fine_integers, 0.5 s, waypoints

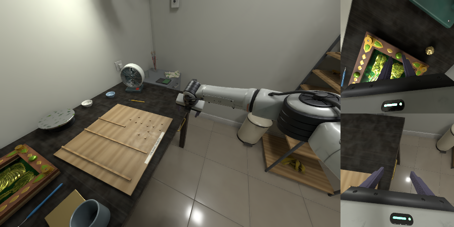R 689 -22 86, 52 0 -85, -22 -97 -14, 96. L 2 752 77, 0 0 -100, -34 94 0, 34. Base. Camera 154 12 528, 75 10 -65, 14 -99 0
68869,-2157,8626,-29303,3806,-8288,9606,227,75218,7728,-5345,30922,60,3393,0,0,0

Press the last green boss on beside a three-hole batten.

68874,-2167,8626,-29297,3815,-8286,9606,7052,67169,13262,-5340,30933,1,8025,-1,-3,0
